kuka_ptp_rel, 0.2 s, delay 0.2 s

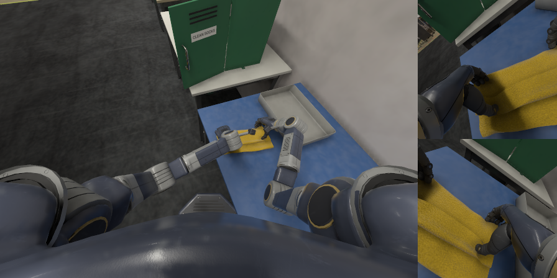R joints 28 17 -5 74 30 -67 -42, 514 -294 22, -5 11 -99, 96 27 -2, 67, tips 17 3 124, 21 81 125, 4 89 125, -13 88 121, -28 83 109. L joints -23 28 -41 66 -17 -74 84, 465 -100 23, 2 -12 -99, -96 -28 1, 65, tips 16 -5 124, 21 -85 125, 4 -85 124, -12 -86 121, -28 -83 110. Torso joints 674. Base. Head 0 62. Camera 96 0 716, 47 0 -88, 0 -100 0

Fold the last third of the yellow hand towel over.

R: PTP_REL {A1 0.23, A2 -0.26, A3 0.11, A4 0.34, A5 0.04, A6 -0.25, A7 -0.26}
R: GRIP(45.5)
R: SET_thumb({thumb_x 0.5, thumb_y 9.8, thumb_z -0.8})
R: SET_index({index_x 0.0, index_y -7.2, index_z -0.9})
R: SET_middle({middle_x 0.5, middle_y -1.7, middle_z -1.0})
R: SET_ring({ring_x 0.0, ring_y -2.8, ring_z 0.5})
R: SET_little({little_x -0.1, little_y -2.5, little_z 0.1})
L: PTP_REL {A1 -0.23, A2 -0.05, A3 -0.03, A4 0.08, A5 -0.05, A6 -0.19, A7 0.22}
L: GRIP(50.1)
L: SET_thumb({thumb_x 0.6, thumb_y -9.4, thumb_z -0.1})
L: SET_index({index_x 0.0, index_y 5.4, index_z 0.0})
L: SET_middle({middle_x 1.0, middle_y 3.2, middle_z -0.8})
L: SET_ring({ring_x 0.4, ring_y 5.7, ring_z 0.5})
L: SET_little({little_x 0.4, little_y 4.5, little_z 0.1})
